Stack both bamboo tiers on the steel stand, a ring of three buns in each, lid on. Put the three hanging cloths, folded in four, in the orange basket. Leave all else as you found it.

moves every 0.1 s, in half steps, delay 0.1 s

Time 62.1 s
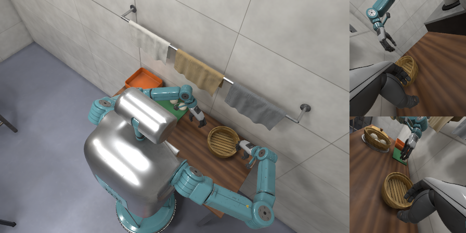C560 R612809371500600500455500589036t515521625i521572625m504572625e600752285 L556813416499600500418499558043t515482624i521424625m504424625e468778437

R510520527500472500500m500501500 L547502483500498498500t500499500m500501500
R508522528500472500500 L547508483500498498500t500497500i500502500m500501500
R506524528500472498500t500499500i500501500 L547512485t500501500i501500500m500500501
R506528528500472498500 L549518485500496500500t499500500i500501500m500501500
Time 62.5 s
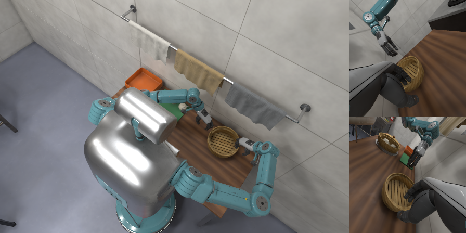C560 R613813377500600500440500580036t515521625i521572625m504573625e601758296 L565815414500600500418500557039t515480624i521426625m504425625e477776432

R506530528500472500500 L547524485t499500500e541484477
R504530526500474500500 L543526489t500499500e537478484
R501526524500476500500 L540522492500498498500e533476486
R501522518500480500500 L532518492m500501500e527480486
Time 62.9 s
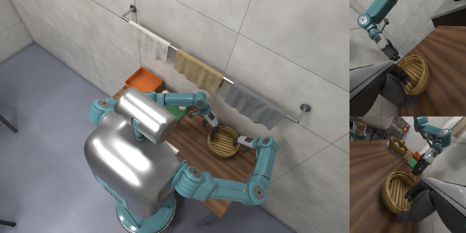C560 R614819382500600500425500567037t515521625i521573625m504573625e601763308 L574820411500600500417500556039t515480624i521426625m504426625e485772427

R501516512500486498500 L522514495500498500500e519486489
R500510506 L510508499e510494493
Le502498498
R500500500500500500500 L500500500
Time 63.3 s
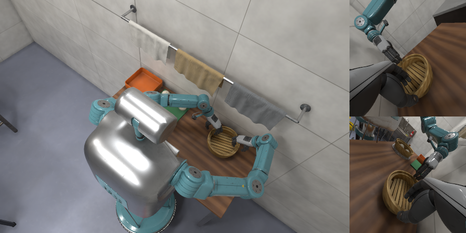C560 R614821384500600500421500562037t515521625i521573625m504573625e600764312 L577821410500600500416500555038t515480624i521426625m504426625e488770426

hold
R500500500
R500504500 L500504500i500501500
R500512500 L500512500
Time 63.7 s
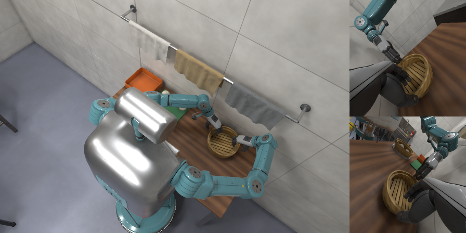C560 R614822384500600500421500562037t515521625i521573625m504573625e600764312 L577822410500600500416500555038t515480624i521427625m504426625e488770426

R500522500t500501500i500499500m500499500 L500522500t500498500m500501500e500498500
R500530502 L500530500t500494499i500503500m500502500e500496502
R500534502 L500534502t500498500i500501500m500501500e502496500
R500532500 L500532500t500495499i500503499m500502499e504496498
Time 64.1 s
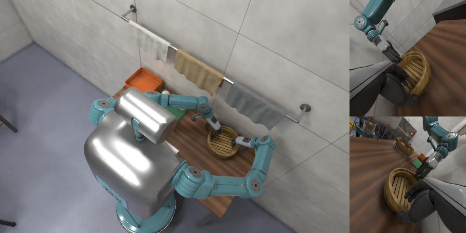C560 R614828384500600500421500561036t515521625i521572625m504572625e599766314 L577828410500600500416500555033t515476624i521429625m504428625e488770425

R500526500t500501500i500499500m500499500 L500526500t500502500i501500500m500501500e504496498
R500520500 L500520500i500499500e502498496
R500514500 L500512500i500499501e502498498
hold
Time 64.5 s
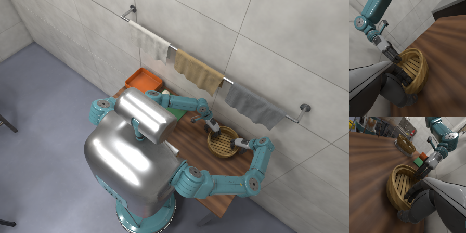C560 R614832384500600500421500562034t515522625i521571625m504571625e598768315 L577832411500600500416500555034t515478624i521428625m504429625e489769425

L500502500
hold
L500500500
Rt500503500i500498500m500497500 Lt500498500i500504500m500503500
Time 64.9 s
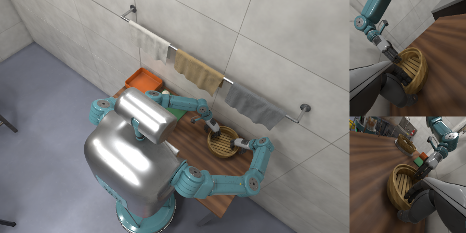C560 R614832384500600500421500562034t515522625i521571625m504571625e598768315 L577832411500600500416500555034t515478624i521429626m504429625e489769425

Rt500506500i500496500m500495500 Lt500496500i500506500m500505500
Ri500496500m500495500 Li500506499m500505500
Rt500505500i500496500m500495500 Lt500496500i500506499m500505500
Rt500505500i500496500m500495500 Lt500497500i500505500m500505500
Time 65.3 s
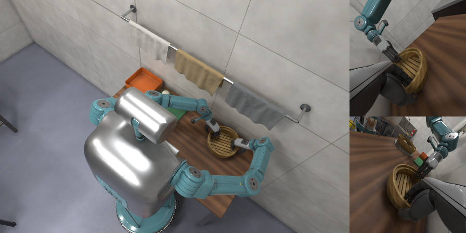C560 R614832384500600500421500562023t516528625i521567625m504566625e598768315 L577832411500600500416500555024t515474624i521435625m504434625e489769425

Rt500505500i500496500m500495500 Lt500497500m500505500
Rt500505500i500495500m500499500 Lt500497500i500498500m500501500
Rt499505499i500495500m500500499 Lt500497501m500499500
Rt499505500i500499500 Lt500496501
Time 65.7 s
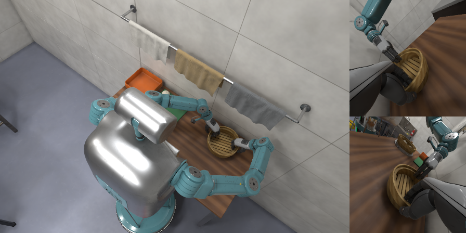C560 R614832384500600500421500561015t515534625i521562626m504564626e598768315 L577832410500600500416500555020t515471624i521436625m504436626e489769425

Rt500501500i500499500m500499500 Lt500496500
Rt501506498i500495498m500496499 Lt500494499
Rt502513495i500490497m500494498 Lt500494499
Rt502518493i499487495m500493497
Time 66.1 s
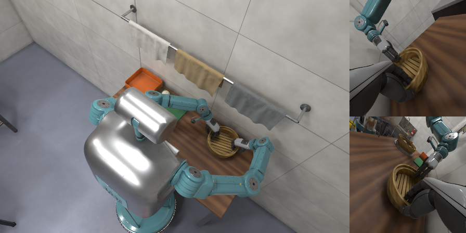C560 R614832384500600500421500562012t515535624i521562625m504563625e598768315 L577832411500600500416500555015t515465624i521435625m504435626e489769425

Ri499488496 Lt500497500
Lt500499499i500502499m500503499
Lt501493497i500506498m500505498
Lt501489496i500508498m500506498
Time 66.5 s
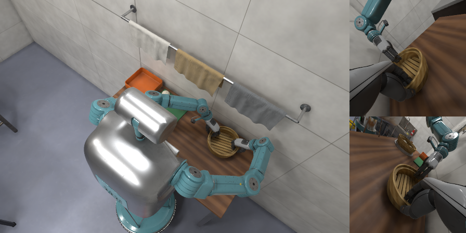C560 R614832384500600500421500562011t516536624i521561625m504563625e598768315 L577832411500600500416500555013t515463624i521436625m504435626e489769425

hold
hold
hold
R500486500 L500486500
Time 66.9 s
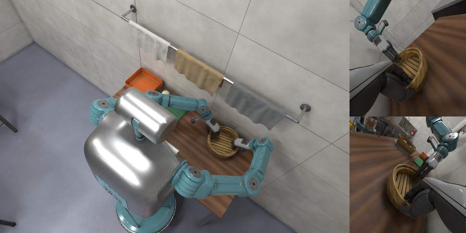C560 R614832384500600500421500562011t516536624i521561625m504563625e598768315 L577832411500600500416500555011t516463624i521437625m504436625e489769425

R498472500 L498472500e493484518
R486470497 L488470497
R471478492 L471478492
R451486487 L451486487
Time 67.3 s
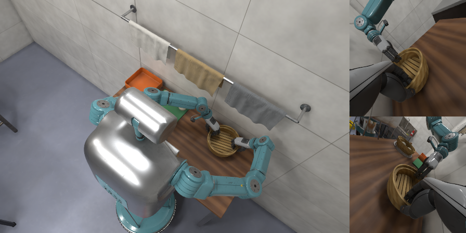C560 R612827383500600500421500562011t516536624i521561625m504563625e599766311 L575827410500600500416500555011t516463624i521437625m504436625e486767430

R437488484 L437490484
R435488486e501490456 L433488486t501488496i499507498m500505498
R439486492e502488466 L437486490500500500500t501486495i499508498m500506498
R442484496 L441484494t501484494i499509497m500507497
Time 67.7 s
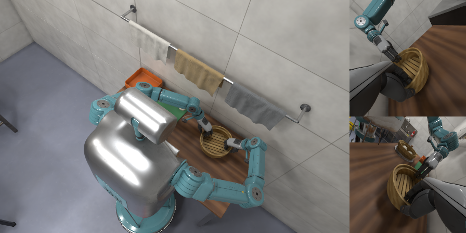C560 R598824381501600500421500562011t516536624i521561625m504563625e600764302 L561824407500600500416500555011t515463624i521437625m504436625e474769440

R444484497 L444484497
R444482499 L446480499
R444480501 L444480501
R444480503 L444480503
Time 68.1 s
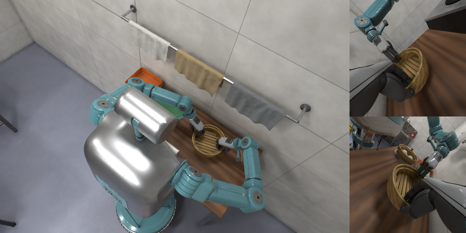C560 R585820381500600500421500562011t515536624i521561625m504563625e600764299 L548820407500600500416500555011t515463624i520437624m504437625e463768446

R444480505 L446480505
R446480507 L446478509e453484523
R448478509 L448478509e453482523
R449476511 L449478511
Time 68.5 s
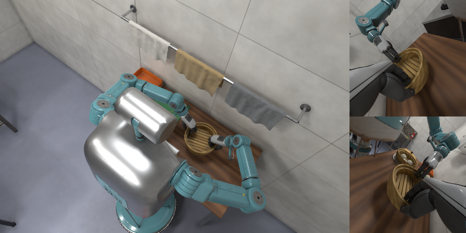C560 R574816382500600500421500562011t515536624i521561625m504563625e600764299 L536816408500600500416500555010t515463624i520437624m504436625e453766451

R449478513 L449478513
R453478515 L453478515
R459480513 L457480513
R469484510 L469484510
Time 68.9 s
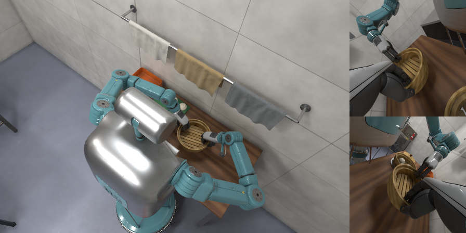C560 R564811385500600500421500562011t516536624i521561625m504563625e600765303 L527811411500600500416500555010t515462624i520437625m504436625e443763454

R476488507 L479488509
R488494505 L488494505
hold
R500500500
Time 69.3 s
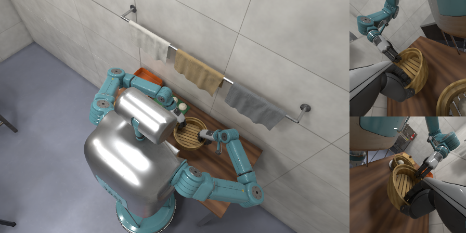C560 R562810386500600500421500562011t516536624i521561625m504563625e600765304 L525810412500600500416500555010t515463624i520437624m504436625e439762454

hold
hold
B497503500
B488511500
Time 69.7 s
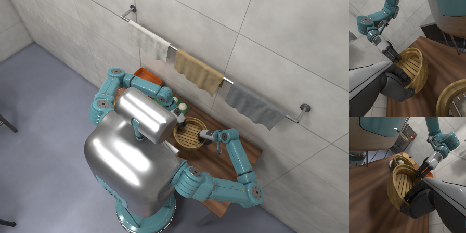C560 R561810386500600500421500562011t515536624i521561625m504563625e599765304 L524810412500600500416500555011t515463624i520437624m504436625e439762454

B476522500
B467530500
B464533500
B467530500
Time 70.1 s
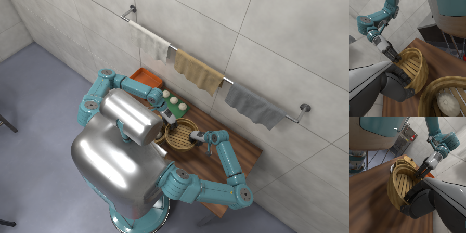C560 R541810382500600500421500562011t516536624i521561625m504563625e582765301 L504810409500600500416500555011t515463624i520437624m504436625e422762451

B475523500
B486513500
hold
hold
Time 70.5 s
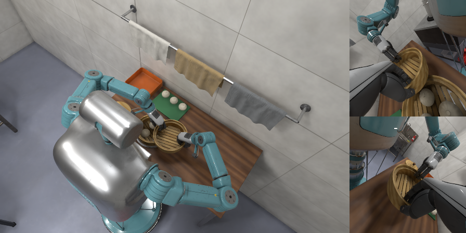C560 R533810381500600500421500562011t516536624i521561625m504563625e571765300 L496810407500600500416500555011t515463624i520437624m504437625e411762450

hold
hold
hold
hold
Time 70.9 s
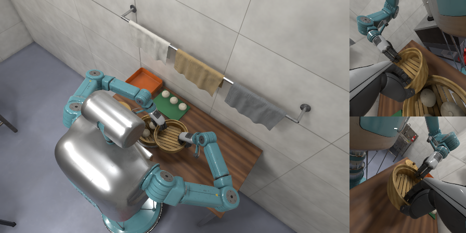C560 R534810381500600500421500562011t516536624i521561625m504563625e572765300 L497810408500600500416500555011t515463624i520437624m504437625e412762450

hold
hold
hold
R488500507 L488500507
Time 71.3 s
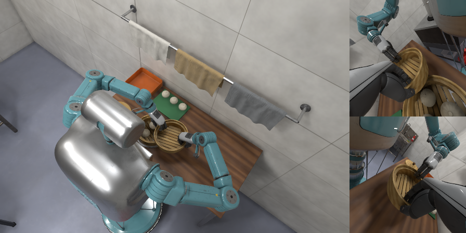C560 R534810381500600500421500562011t515536624i521561625m504563625e572765300 L497810408500600500416500555011t515463624i520437624m504437625e412762450

R479500515 L479500515
R465498524 L465500524
R456498531t501516494i500488496m500495499 L456498531
R454500533 L452498531
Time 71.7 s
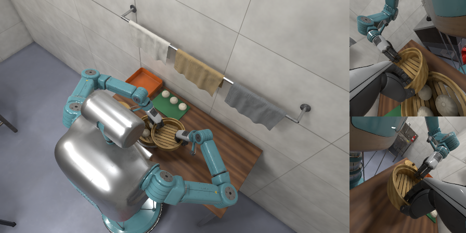C560 R527810386500600500421500561011t515536624i521561625m504563625e571768306 L490810412500600500416500555011t515463624i520437624m504437625e404760450

R454500531 L454500531
R454500531 L454500531
R454500531 L454500533
R452500531 L454500531
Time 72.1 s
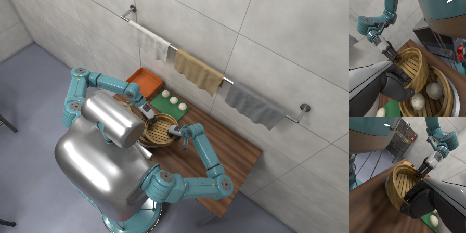C560 R518810393500600500421500562011t515536624i521561625m504563625e568772316 L481810419500600500416500555010t515462624i520437624m504436625e392757450

R452502529 L454502529
R456502527 L456504527
R461504524 L461504524
R471504520 L471504520
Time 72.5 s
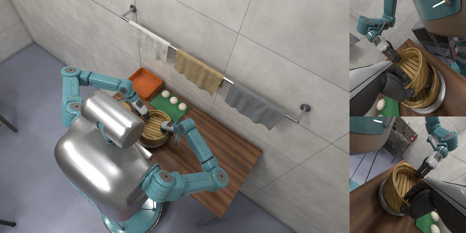C560 R508811398500600500421500562011t515535624i521561625m504563625e564774325 L471811425500600500416500555010t515463624i520437624m504437625e382754447

R479504513 L479504515
R488502507
L496500502
hold
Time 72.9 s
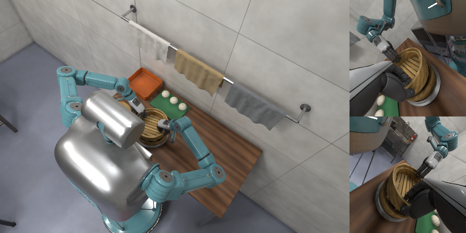C560 R505812400500600500421500562011t515535624i521561625m504563625e563775328 L468812427500600500416500555010t515463624i520437624m504436625e379753446

hold
L500500500
R504502500 L502502500
R504506500 L504506500
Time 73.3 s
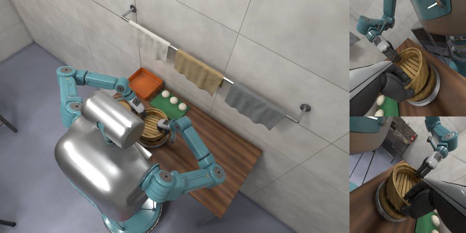C560 R506812400500600500421500562011t515535624i521561625m504563625e563775327 L468812427500600500416500555010t515462624i520437624m504436625e379753447

R504510500 L504510502
R502510500 L502510502
R500510500 L500510500
R500512500 L500510500
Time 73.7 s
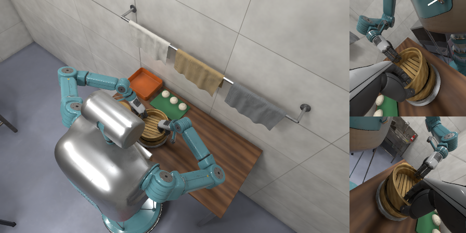C560 R506814400500600500421500562011t515535624i521561625m504563625e562776327 L469814427500600500416500555010t515463624i520437624m504436625e380755447

R500512500 L500512500
R500510500 L500510500
R500510500 L500510500
R500510500 L500508500
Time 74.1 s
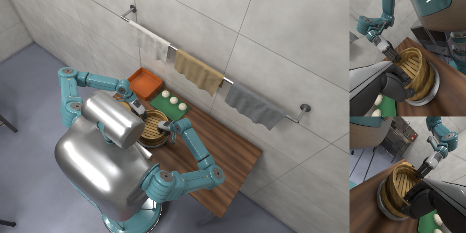C560 R506816400500600500421500562011t515535624i521561625m504563625e562777326 L469816427500600500416500555010t515463624i520437624m504437625e380756446

R500508500 L500508500
R500500500 L500500500
L500498500
hold
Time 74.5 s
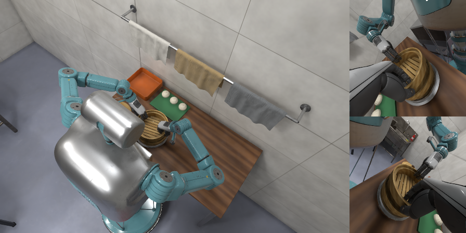C560 R506816400500600500421500562011t515535624i521561625m504562625e562777326 L469816427500600500416500555010t515463624i520438624m504437625e380756446

hold
hold
hold
R502500500t501510497i499493498m500497499 L500500500t500490497i500505499m500504499
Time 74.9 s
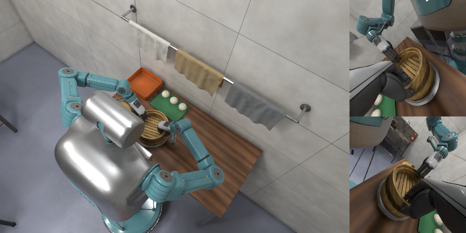C560 R506816400500600500421500562011t515535624i521561625m504562625e562777326 L469816427500600500416500555010t515463624i520438624m504437625e380756446

Rt500502500i500499500m500499500 Lt500498500i500501500m500501500
Rt500499500i500501500m500501500 Lt500501500i500499500m500499500
Rt500499500i500501500m500502500 Lt500501500i500499500m500499500
Rt500498500i500502500m500502500 Lt500502500i500498500m500498500
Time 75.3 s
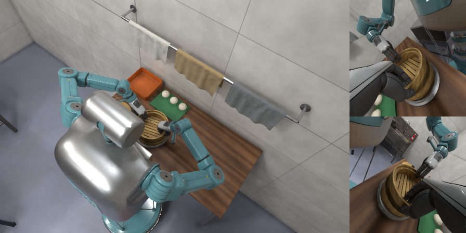C560 R506816400500600500421500562015t515533624i521563625m504564626e562777326 L469816427500600500416500555014t515464624i521436625m504435625e380756446

Rt500498500i500502500m500503500 Lt500502500i500498500m500497500
Rt500496500i500504500m500503500 Lt500502500i500498500
Rt500496500i500502500m500501500 Lt500505500m500499500
Rt500496500 Lt500506500m500501500
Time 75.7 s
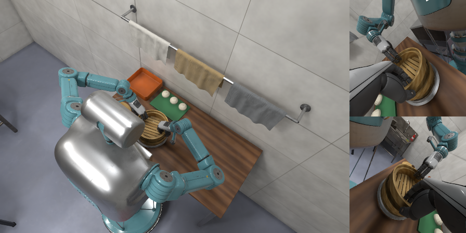C560 R506816400500600500421500562022t515529624i521566625m504567626e562777326 L469816427500600500416500555020t515468624i521433625m504432625e380756446

Li500501500
Rt500496500i500503500m500503500 Lt500506500i500497500m500498499
Rt500494500i500505500m500505500 Lt501507501i500495501m500495500
Ri500505500 Lt501505500
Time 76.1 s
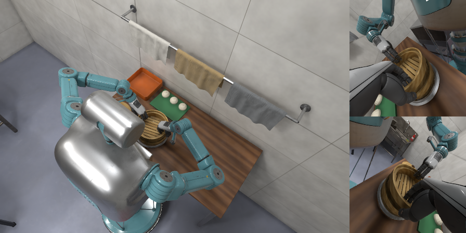C560 R506816400500600500421500562030t515524624i521569625m504570626e562777326 L469816427500600500416500555030t515476624i521430625m504430625e380756446

hold
Lt500501500
hold
hold
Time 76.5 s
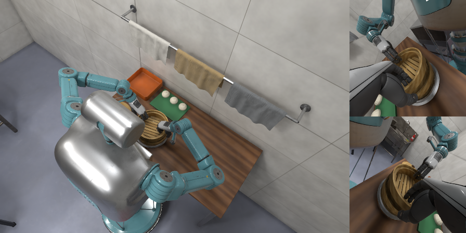C560 R506816400500600500421500562034t515522624i521571625m504571626e562777326 L469816427500600500416500555034t515477624i521429626m504428625e380756446

hold
R500478500 L500478500t500501500
R500458500t500499500i500501500m500501500 L500456500t500502500i500498500m500499500
R500448500500502500500 L500448502500498500500
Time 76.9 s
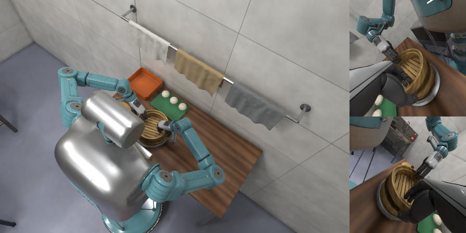C560 R506811400500600500421500562035t515522624i521572626m504572626e563775327 L469811427500600500416500555035t515478625i521428626m504428625e380754447

R504450496502506502500 L502454506500496500500m500498500
R519462489504516504500 L510470529500490500500t500503500i500497500m501497500
R535478480504524506500 L519486553500484500500t500502500i500499500m501498500
R549486475506528508500 L528494572500482500500t500505500i500496500m500496500
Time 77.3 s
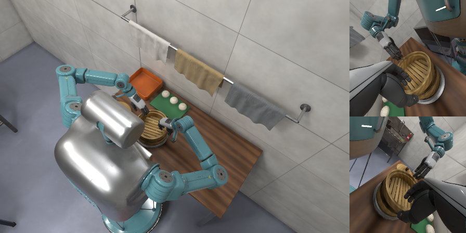C560 R511804398497600503430496571036t515522624i521572626m504572626e566773323 L472805435500600500412500547040t515481624i521425626m504425625e380752447

R556490471506528508500 L535496582500480500500t500502500i500499500m500499500
R556490471508526506500 L539500576500480500500t500504500i500496500m500496500
R552488473512524505500 L540504564500480500500t500501500i500499500m500499500
R551488475514524505500 L539510556500480500500t500504500i500496500m500496500e535502510
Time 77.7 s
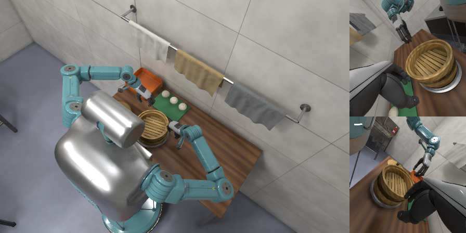C560 R521801393494599510443488582036t515522624i521572626m504572626e570770306 L479805448500600499407500536047t515484625i521422626m504422626e387753449

R551488475514524507500 L539516554502480500500t500502500i500499500m500499500
R551488477514524507500 L537522554502480500500t500505500i500495500m500496500
R551488477514524507500 L537528550500480500500t500502500i500498500m500499500
R549490479514524505500 L537530550500480500500t500504500i500496500m500496500
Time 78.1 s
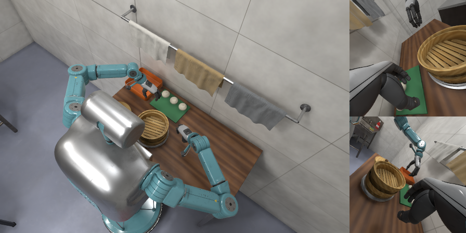C560 R533798387492597524462475589036t515522624i521572626m504572626e570765289 L488810461500600499402500520054t515488625i521419626m504419626e395755451

R549490479514524505500 L537532548502480500500t500502500m500498500
R547490479516524505500 L535534546502480498500t500504500i500496500m500496500
R545490481516524507500 L535534546502480498500t500502500i500498500
R543490481514524507500 L535532544502478500500t501504500i500497500m500496500
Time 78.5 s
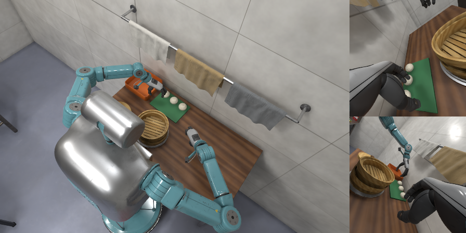C560 R542796384493594534477465591036t515522624i521572626m504572626e569758276 L495817470500600499400500507060t515491625i521415626m504416626e404759451

R543490483514524505500 L535530542500480500500
R539490484516524503500 L533528542500484500500t500503500i500497500m500497500
R533490486518524501500 L533524542502488500500t500503500m500498500
R529492486518522501500 L534522540502490500500t500502500m500498500
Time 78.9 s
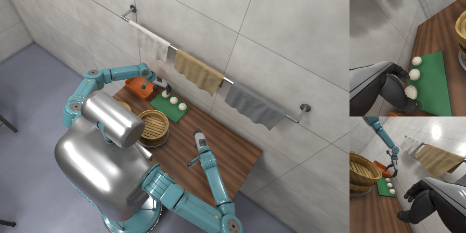C560 R551793381499588548496452588036t515522624i521572626m504572626e567751267 L503823480500600499400500494067t515494625i521412626m504412626e414762450

R527492488518522501500 L534522538502490500500i500498500m500498500
R525494490516522501500 L526524526502492500500t500501500
R521498491514520499500 L513528515502494500500
R518500493510516499500 L504530508
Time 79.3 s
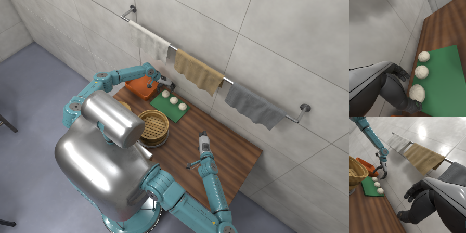C560 R557792379506582557508443582036t515522624i521572626m504572626e561755261 L507829485500600500401500489070t515495625i521411626m504411626e424764447

R514500495506512500500e483522489 L502528504500498500500
L502520500e506502498
R502502500 Le500498500
hold
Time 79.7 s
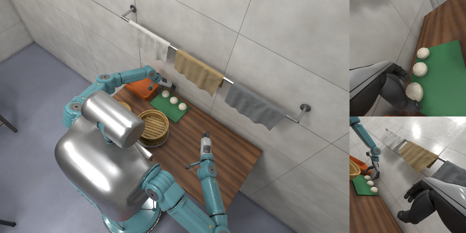C560 R558792379508581558511441580036t515522624i521572626m504572626e559758260 L508832485500600500401500488070t515496625i521411626m504411626e426765446

hold
hold
R500500500 L500508504500504500500i500498500
L500516506500508500500t500495500i500501500m500502500
